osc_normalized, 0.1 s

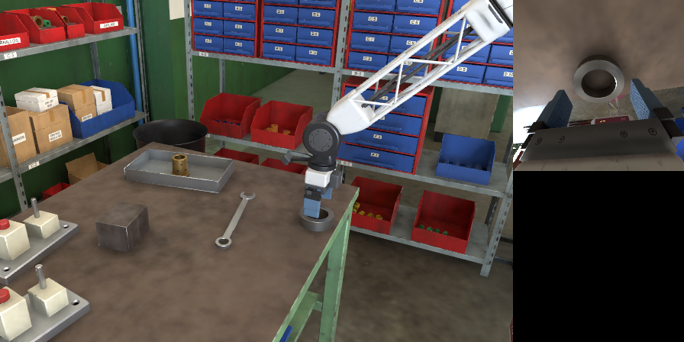R 697 43 941, 1 0 -100, 0 -100 0, 94. Camera 434 1012 1506, 37 -82 -44, -91 -42 3

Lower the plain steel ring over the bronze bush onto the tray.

[0.001, 0.000, -0.048, 0.000, 0.000, 0.000, -1.00]
